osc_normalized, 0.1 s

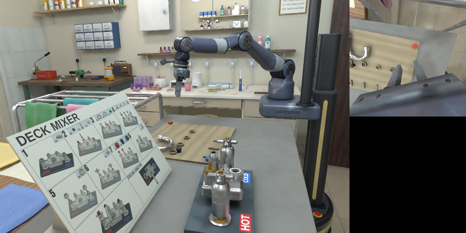R 531 512 170, 14 7 -99, 43 -90 0, 33. Base. Camera 118 1661 416, 34 -90 -28, -94 -34 -4

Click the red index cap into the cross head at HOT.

[0.002, 0.003, -0.002, 0.000, 0.000, 0.000, 0.39, 0.088, -0.026, -0.001]
